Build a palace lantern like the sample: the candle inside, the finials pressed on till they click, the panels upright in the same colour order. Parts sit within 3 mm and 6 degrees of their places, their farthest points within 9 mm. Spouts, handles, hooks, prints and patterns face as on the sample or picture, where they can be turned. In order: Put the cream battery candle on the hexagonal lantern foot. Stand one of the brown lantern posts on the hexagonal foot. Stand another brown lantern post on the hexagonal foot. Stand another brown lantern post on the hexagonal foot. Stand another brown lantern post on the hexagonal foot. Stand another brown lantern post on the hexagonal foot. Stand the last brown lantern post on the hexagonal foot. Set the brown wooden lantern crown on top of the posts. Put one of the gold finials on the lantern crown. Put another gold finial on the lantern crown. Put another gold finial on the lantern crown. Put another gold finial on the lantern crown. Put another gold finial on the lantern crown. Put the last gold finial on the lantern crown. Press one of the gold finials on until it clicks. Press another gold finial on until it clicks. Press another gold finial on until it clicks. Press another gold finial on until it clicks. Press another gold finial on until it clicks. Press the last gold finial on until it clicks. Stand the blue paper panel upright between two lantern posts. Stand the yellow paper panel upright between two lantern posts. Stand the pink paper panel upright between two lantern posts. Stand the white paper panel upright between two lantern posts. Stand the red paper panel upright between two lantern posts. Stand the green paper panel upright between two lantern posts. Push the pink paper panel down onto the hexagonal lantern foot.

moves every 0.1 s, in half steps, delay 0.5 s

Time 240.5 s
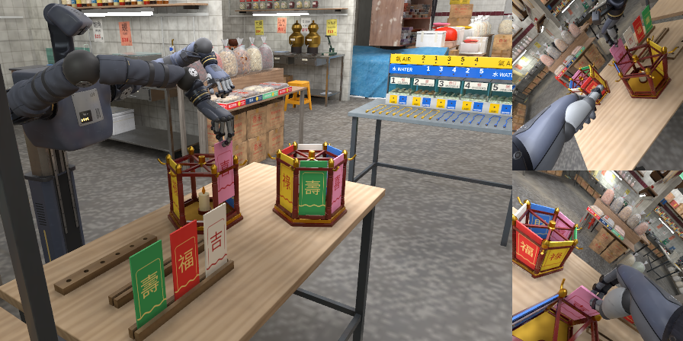C520 R476591568505600498585494448000t515540624i523554625m506553625r490542556l478541551e388528533 L462573666500600500438500579000t564404580i522437593m505436598r488440593l470446580e402548747

hold
hold
hold
R502500501499500502500
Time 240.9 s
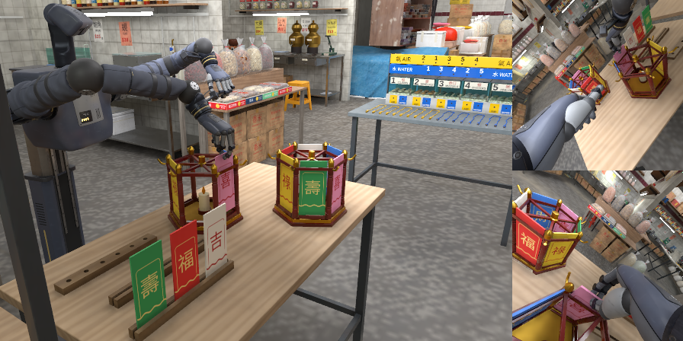C520 R476599568505600498585494448000t515540624i523554625m506554625r490542556l478542551e390533532 L462573666500600500438500579000t564404580i522437593m505436598r488440593l470446580e402548747

R503502502
R502504504498500503500
R502504501498500503500
R500510500
R500518500
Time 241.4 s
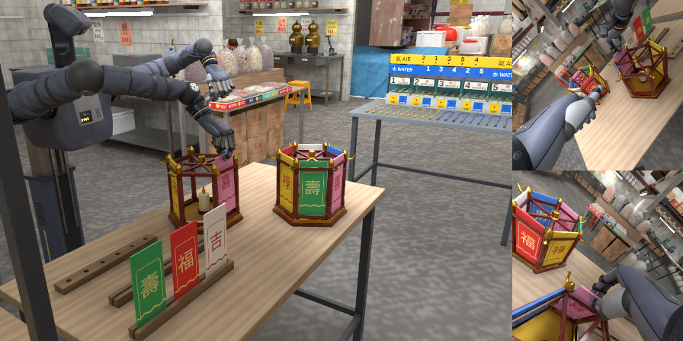C520 R476600568505600498585494448000t515540624i524554625m506554625r490543555l478542551e390534532 L462573666500600500438500579000t564404580i522437593m505436598r488440593l470446580e402548747

R500522500
R499528502e506508506
R500530500
R502518501t503515495m499492496
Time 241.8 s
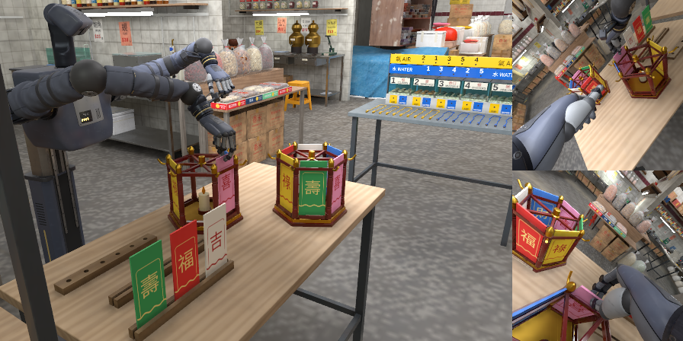C520 R476601568503600496585496448000t515540624i524554625m506554625r490543555l478542551e391534534 L462573666500600500438500579000t564404580i522437593m505436598r488440593l470446580e402548747

R499512502
hold
hold
hold
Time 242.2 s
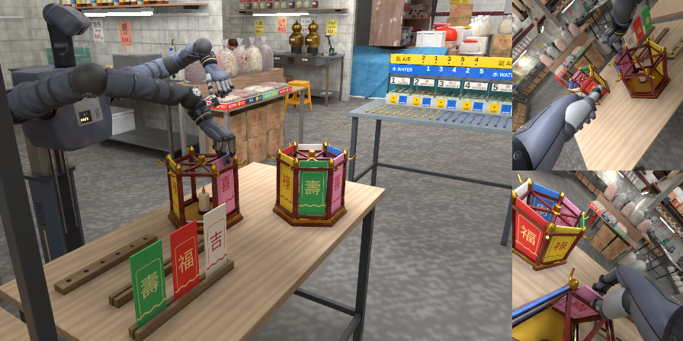C520 R476604568503600496585495448000t513540624i524554625m507554625r490543555l478542551e392536534 L461573666500600500438500579000t564404580i522437593m505436598r488440593l470446580e402548747

R502498501
R500492500t504515494
R500488500
R500488500
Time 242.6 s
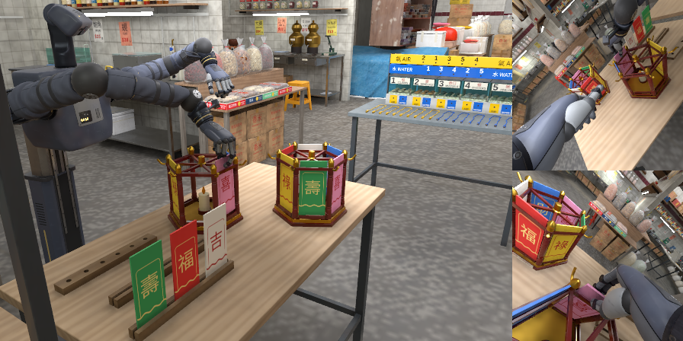C520 R476605568503600496585495448000t513540624i524554625m506554625r490543555l478542551e392536534 L461573666500600500438500579000t564404580i522437593m505436598r488440593l470446580e403548747

hold
hold
R500498500
hold
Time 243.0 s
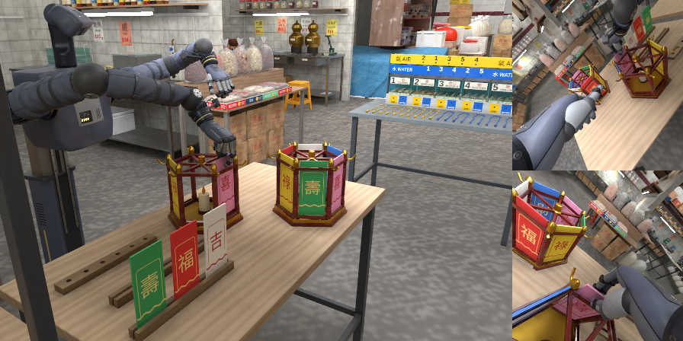C520 R476605568503600496585496448000t514540624i524554625m506554625r490543555l478542551e392536534 L462573666500600500438500579000t564404580i522437593m505436598r488440593l470446580e402548747

hold
R499502502497500501500
R500504504496500500500
R500504504494500499500
R501504503494500499500
R500508500t505515494m499491496
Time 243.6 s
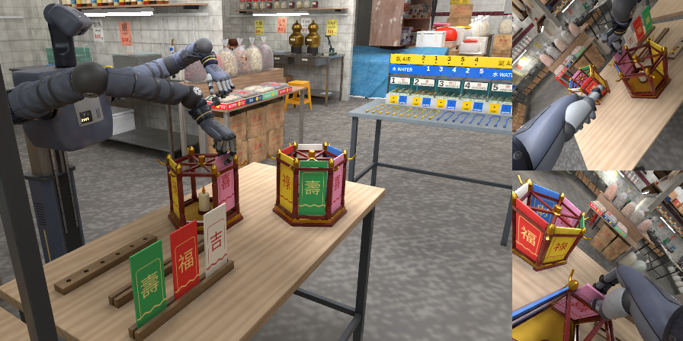C520 R477603568503600496585496448000t514540624i524554625m506554625r490543555l478542551e392535534 L462573666500600500438500579000t564404580i522437593m505436598r488440593l470446580e403548747

R500514500
R500514500
R500508500
hold
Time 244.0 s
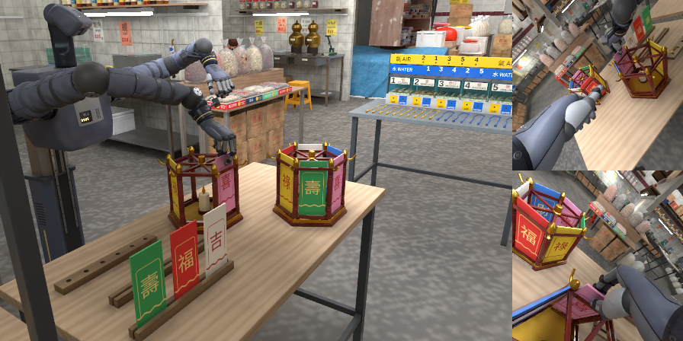C520 R477604569503600494585494448000t514540624i524554625m506554625r490543555l478542551e392535535 L462573666500600500438500579000t564404580i522437593m505436598r488440593l470446580e403548747

hold
Rt502508497i499497499m500496498
Rt500499500i500499500m500499500
R498498499t500499500i500502500m500502500
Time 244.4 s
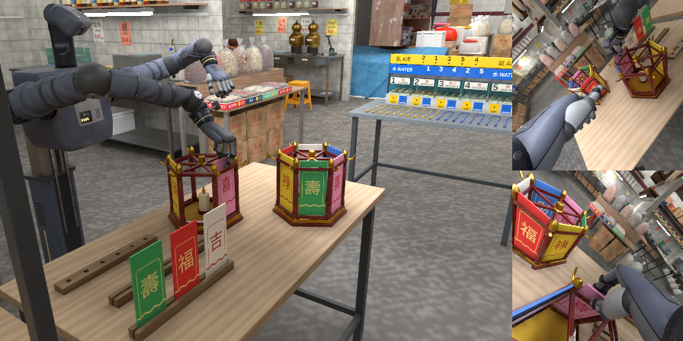C520 R477606569504600492585493448000t515539624i524554625m505553625r490543555l478542551e393536536 L462573666500600500438500579000t564404580i522437593m505436598r488440593l470446580e403548747

Rt500498500i500503500m500503500
R500498500t500497500i500504500m500504500
Rt501492500i500508500m500509500r500499502l500499501
Rt501488500i500512500m500513500r500498506l501497503
Rr500499504l501498505
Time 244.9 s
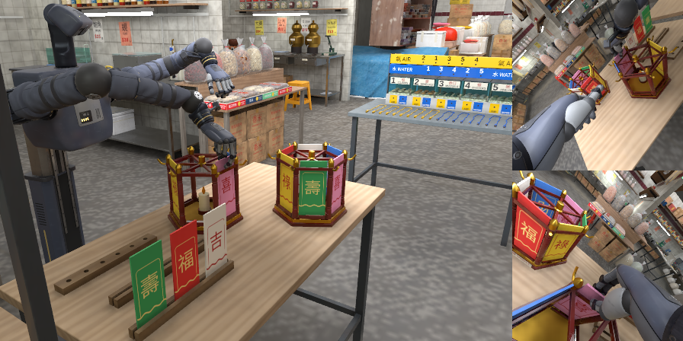C520 R477607569504600492585493448000t514538624i524554625m506553625r490543555l478542551e393537536 L462573666500600500438500579000t564404580i522437593m505436598r488440593l470446580e403548747

Rr500497504
R500496500m501502500r500499505
R500484500l500501503
R499468497
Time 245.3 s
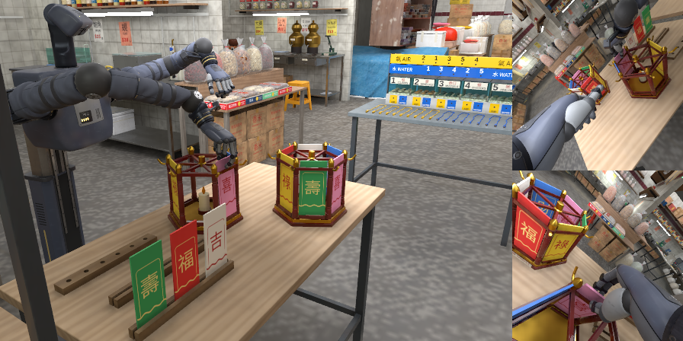C520 R477606569504600492585493448009t514534624i524559625m506558625r490543556l478541551e393536536 L462573666500600500438500579000t564404580i522437593m505436598r488440593l470446580e403548747

R500444493r500500502l500500503e488466500
R497428485
R498438452r500500501
R496464419502502501500
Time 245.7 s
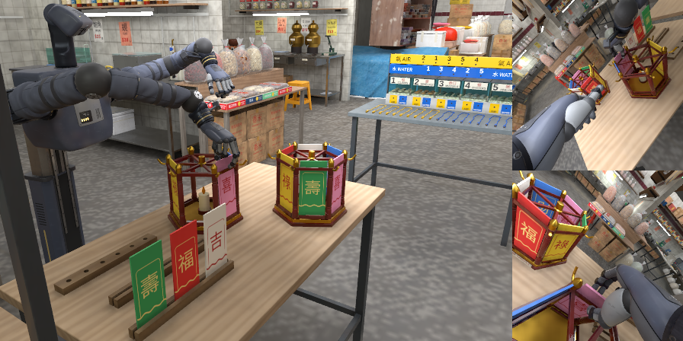C520 R477606569504600492585493448029t515525624i524568625m506569625r490540561l479539555e393536536 L462573666500600500438500579000t564404580i522437593m505436598r488440593l470446580e403548747

R496486399
R497498394503502499500e465508445
R496504396e465508449
R495502398e464510454
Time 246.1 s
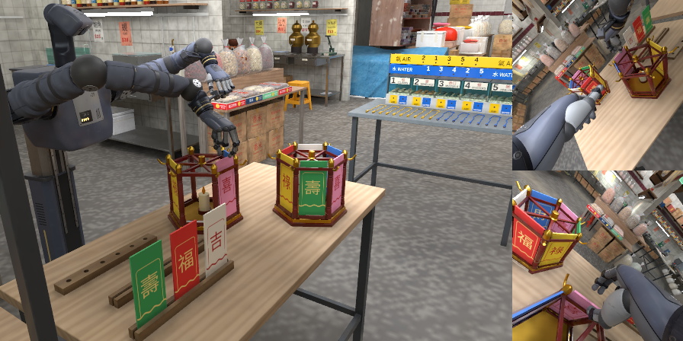C520 R477597568504600492585493448029t515524624i524569625m506569625r490540565l478540559e391530535 L462573666500600500438500579000t564404580i522437593m505436598r488440593l470446580e403548747

R495502398503502499500e467512458
R496502396
R497504394
R496504396503500499500
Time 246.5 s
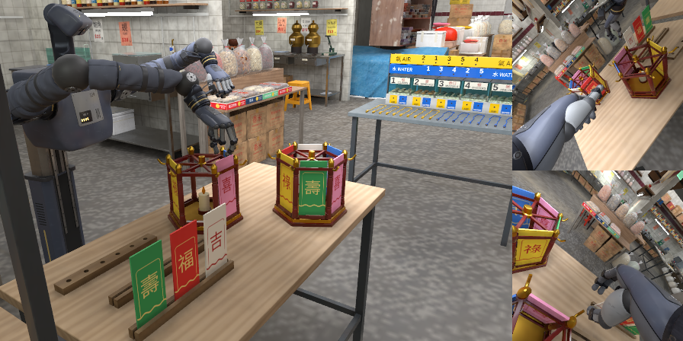C520 R476590547503600493585494447030t515524624i524569625m506569625r490540566l478539559e383530524 L462573666500600500438500579000t564404580i522437593m505436598r488440593l470446580e402548747

R496504399e477516475
R496508403501502498500
R497528422501502498500
R497550445
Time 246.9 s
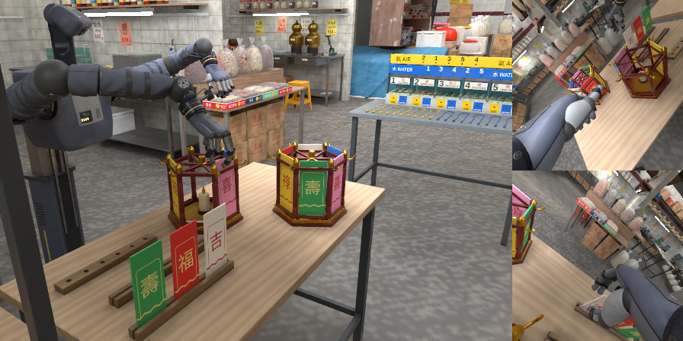C520 R475591525504600495584494446030t515524624i524569625m506569625r490540566l478539559e376533514 L462573666500600500438500579000t564404580i522437593m505436598r488440593l470446580e402548747

R500552472
R501542491
R500526500
R499512502
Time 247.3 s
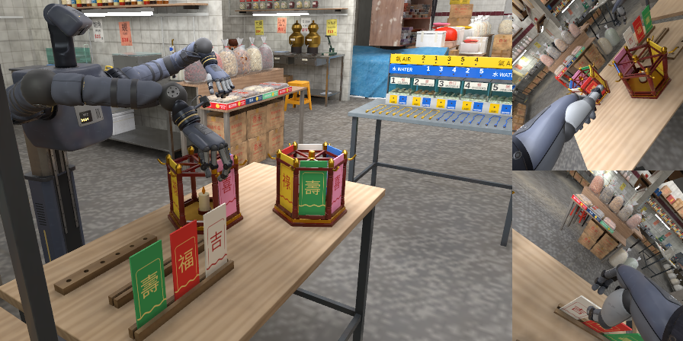C520 R475592502504600496584495446030t515524624i524569625m506569625r490540566l478539559e372538508 L462573666500600500438500579000t564404580i522437593m505436598r488440593l470446580e402548747

R499504502
hold
hold
hold
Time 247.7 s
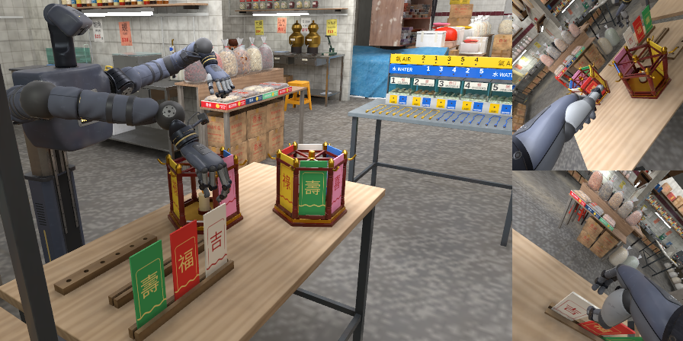C520 R475602494504600497584495446030t515524624i524569625m506569625r490540566l478539559e372544506 L462573666500600500438500579000t564404580i522437593m505436598r488440593l470446580e402548747

R501514498t500503500i500497500m500496500
R500528496t500504500i500496500m500495500
R500532496m500495500
R500528496t500503500i500497500e503506502
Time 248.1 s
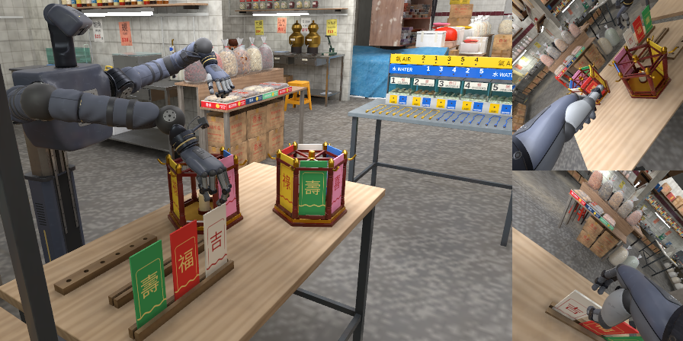C520 R474604495504600497584495445030t515524624i524569625m506569625r490540566l478539559e372545506 L462573666500600500438500579000t564404580i522437593m505436598r488440593l470446580e403548747

R498520499t500501500i499500500
R499512502t500506499i500497500m500496499r500501499l501500499
Rt500501500i500500501m500499500r500501500l501500500
Rt500506499i500497500m500497499r500500499l500500499
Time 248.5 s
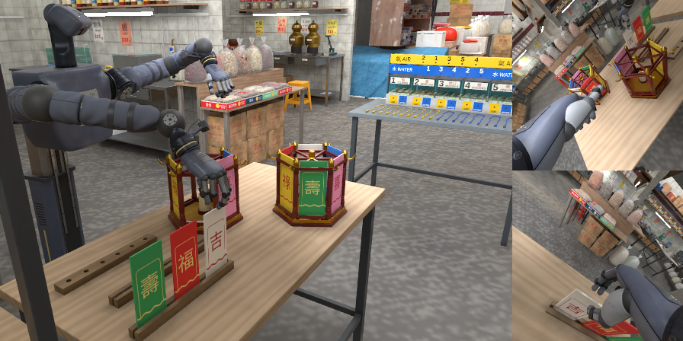C520 R475607494504600497584495445025t515526624i524566625m506566625r490540566l478539559e372547506 L462573666500600500438500579000t564404580i522437593m505436598r488440593l470446580e403548747

Rt500499501i501500500m500502500r500500501l500500501
Ri500500499
Rt500501501i500496500m500497501
Rt500504500
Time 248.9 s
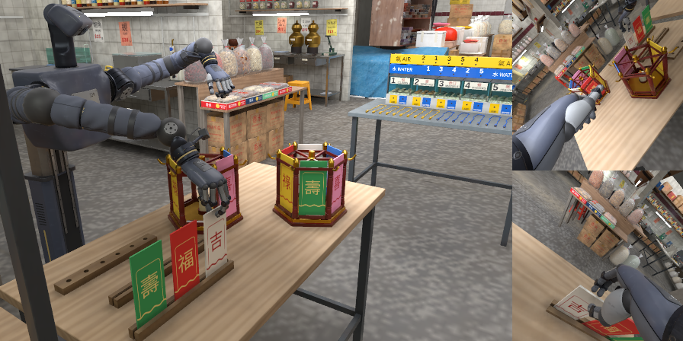C520 R475612494504600497584495445019t515529624i523564625m506563625r490540566l479539559e373548506 L462573666500600500438500579000t564404580i522437593m505436598r488440593l470446580e403548747

Rt500505500m500495500
Rt500505500i500495500m500494500
Rt500504500i500495500m500494500
Rt500505500i500495500m500495500
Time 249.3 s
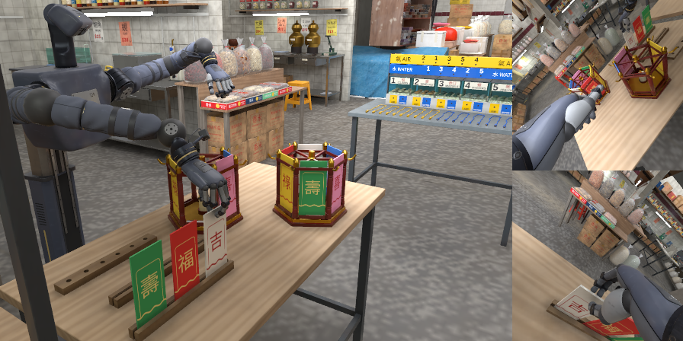C520 R475612494504600497584495445016t515531624i524563625m506562625r490540566l479539559e373548507 L462573666500600500438500579000t564404580i522437593m505436598r488440593l470446580e403548747

Rt500505500i500494500m500495500
Rt500504498i500498499m500497498r500500499
Rt501511496i499496498m499495497r500500497l500500498
Rt502517493i498494496m499492495
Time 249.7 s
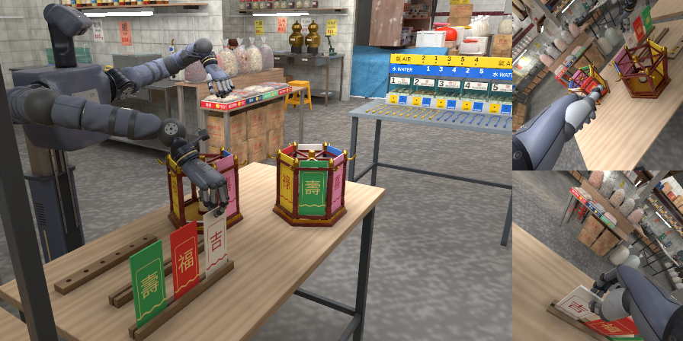C520 R475612494504600497584495445008t515535624i524559625m506558625r490540566l479539560e373548507 L462573666500600500438500579000t564404580i522437593m505436598r488440593l470446580e403548747

R498498499t502517493r500500497l501500497
R498480499t502517494i498492497m499491496r500500497
R500462500l501501498
R500446500r499500497l500500498
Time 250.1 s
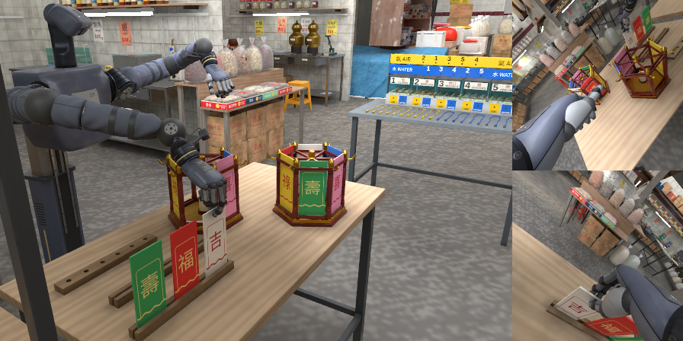C520 R475612494505600497584494445001t515537625i524553626m507553626r490540566l479539560e373548507 L462573666500600500438500579000t564404580i522437593m505436598r488440593l470446580e403548747

R500436500m499491495l500500498
R500420500r500500497l500500498
R500406500e495458509
R499398502r500501497l500501498e497454512
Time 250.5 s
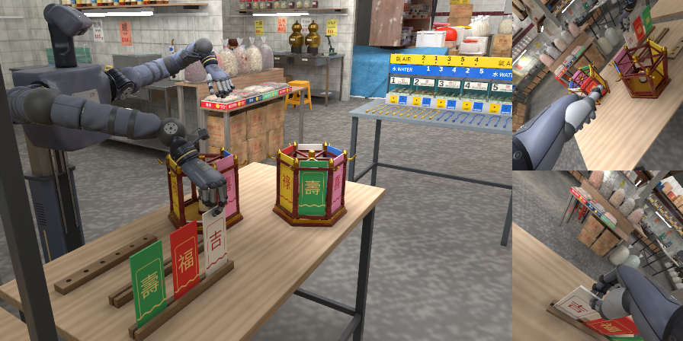C520 R475611494504600497584495445000t515539624i524553625m507553626r491540563l479540557e372547506 L462573666500600500438500579000t564404580i522437593m505436598r488440593l470446580e403548747

R498394503e499458513
R498392511500496500500e500460516
R498394520500490500500m500492496r500501499l500501498e499460518
R495408536500480500500e493466512
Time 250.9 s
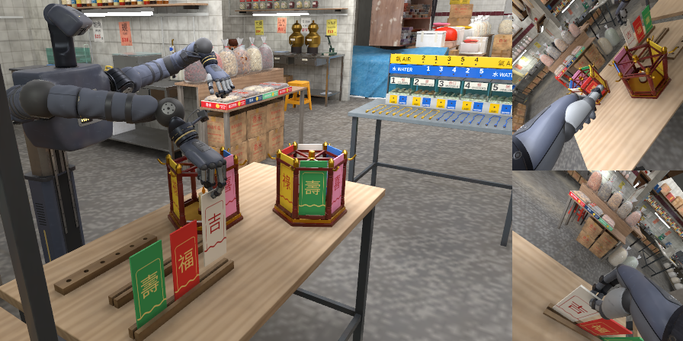C520 R475597494505600497584494445000t515539624i524553625m506552625r490540560l479540554e371542507 L462573666500600500438500579000t564404580i522437593m505436598r488440593l470446580e403548747

R492424553500470500500
R491450564500466500500r499502499
R490470566500464500500
R490484566502464501500
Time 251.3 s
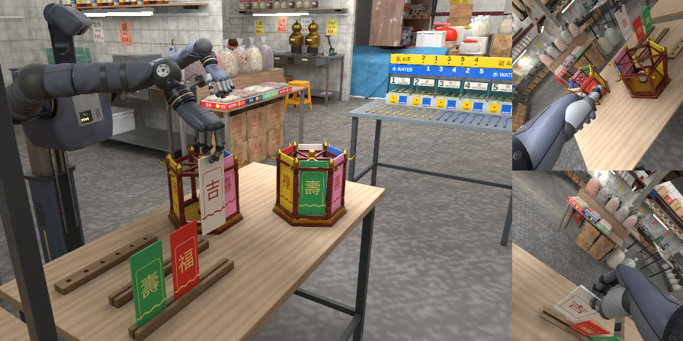C520 R474573495505600497584494446000t515539624i524553625m506552625r490541557l478541552e371533509 L462573666500600500438500579000t564404580i522437593m505436598r488440593l470446580e403548747

R490488566502464501500
R491490567500464500500e492496498
R490490568501462498500
R490488568503462499500
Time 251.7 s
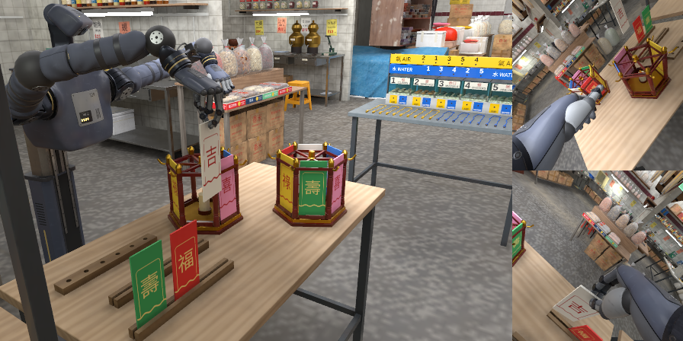C520 R473558504505600498592494461000t516539624i524553625m507552625r490542556l478542551e369527511 L462573666500600500438500579000t564404580i522437593m505436598r488440593l470446580e403548747

R490488566502464501500
R491490567500464500500
R491490567500464500500
R491488567500464500500
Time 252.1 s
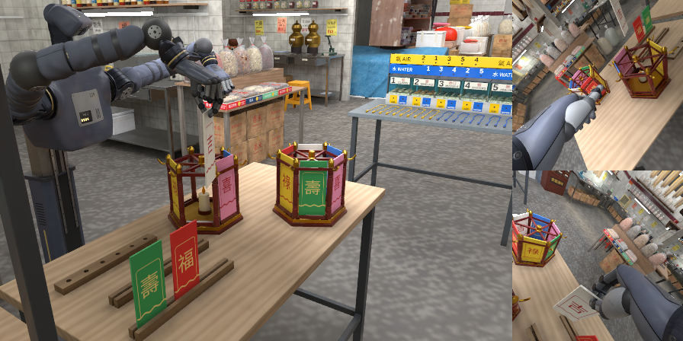C520 R471554518505600499599494488000t516539624i524553625m507552625r490543556l478542551e367526510 L462573666500600500438500579000t564404580i522437593m505436598r488440593l470446580e403548747

R490488566500464500500e515498513
R489488567502464501500
R491488567502464501500
R491490567500464500500
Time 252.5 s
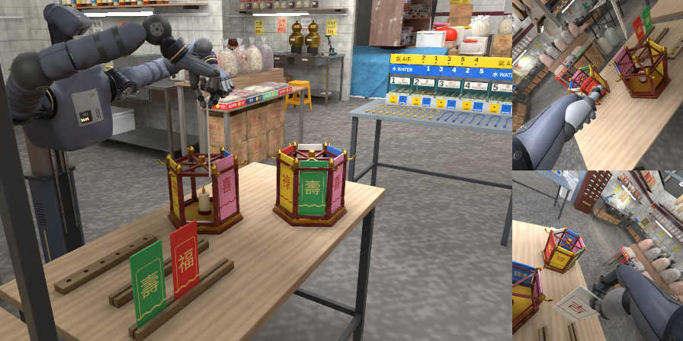C520 R468551535506600501598494519000t516539624i524553625m507552625r490543556l478542551e368527510 L462573666500600500438500579000t564404580i522437593m505436598r488440593l470446580e403548747

R491488567500464500500
R491488567500464500500
R490488566502464501500e527498529
R489488567503462499500e528496532
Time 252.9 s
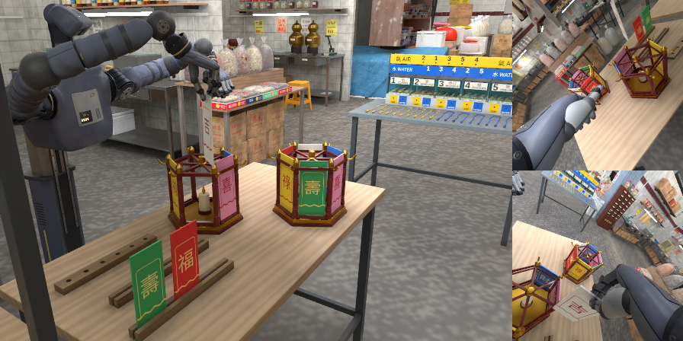C520 R466549550505600503589494546000t516539624i524553625m507552625r490543556l478542551e372527513 L462573666500600500438500579000t564404580i522437593m505436598r488440593l470446580e403548747

R490488568501464498500
R491490567500464500500
R491488567500464500500
R491488567500464500500
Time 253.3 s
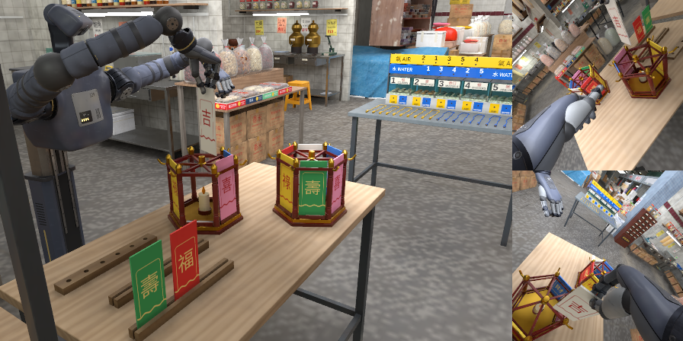C520 R464546565504600504573494568000t516539624i524553625m507552625r490543556l478542551e378529518 L462573666500600500438500579000t564404580i522437593m505436598r488440593l470446580e403548747

R490488568500464500500
R490490568500464500500
R490492566500464500500
R492512558500468500500e522502550
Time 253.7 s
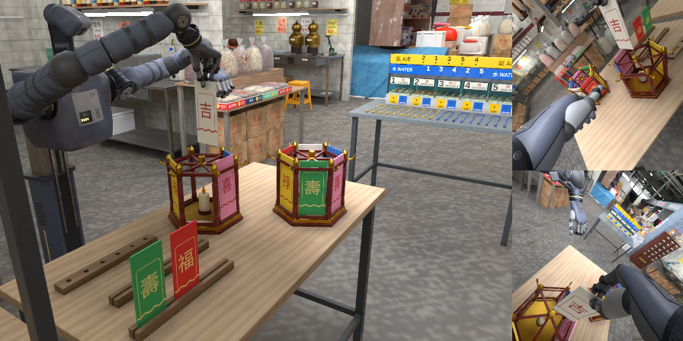C520 R462544580503600506551494586000t516539624i524553625m507552625r490543556l478542551e384528526 L462573666500600500438500579000t564404580i522437593m505436598r488440593l470446580e403548747

R493534547500474500500e517512531
R497542526502484501500
R498540508
R499528497
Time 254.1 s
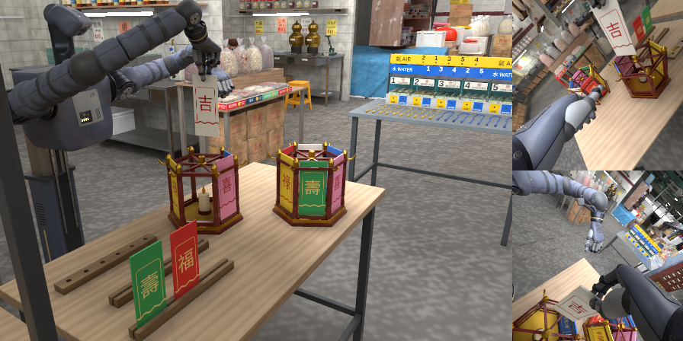C520 R460541595502600506525494597000t516539624i524553625m507552625r490543556l478542551e391528539 L462573666500600500438500579000t564404580i522437593m505436598r488440593l470446580e403548747

R499516497
hold
R499502502
Rt501517493
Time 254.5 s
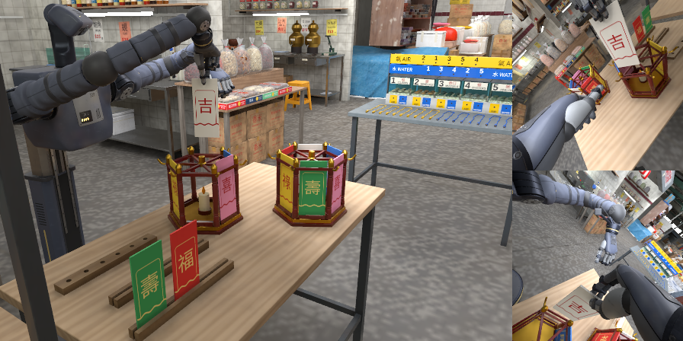C520 R458547605500600507506493600000t516539624i524553625m507552625r490543556l478542551e395531546 L462573666500600500438500579000t564404580i522437593m505436598r488440593l470446580e403548747

hold
hold
hold
R496500500498498499500
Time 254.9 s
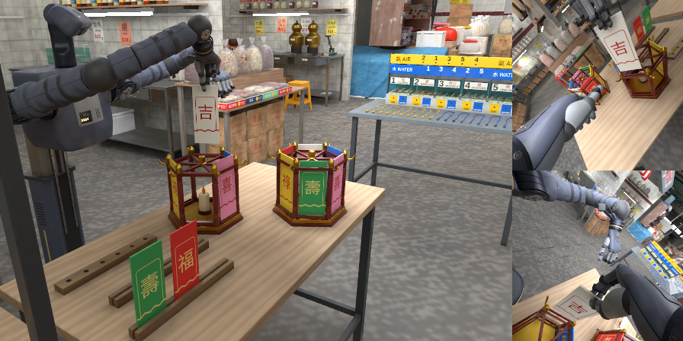C520 R458551605500600507506493600000t516539624i524553625m507552625r490543556l478542551e396533544 L462573666500600500438500579000t564404580i522437593m505436598r488440593l470446580e403548747

R496504500498494499500
R494506499499492497500
R494508499
R496518500500498500500
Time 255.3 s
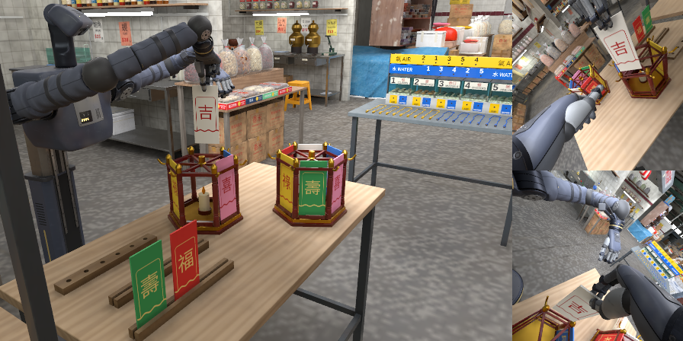C520 R458551605500600507506493600000t515539624i524553625m507553625r490543556l478542551e395533544 L462573666500600500438500579000t564404580i522437593m505436598r488440593l470446580e403548747

R498530499
R500534500
R500530500
R500526500e499508490
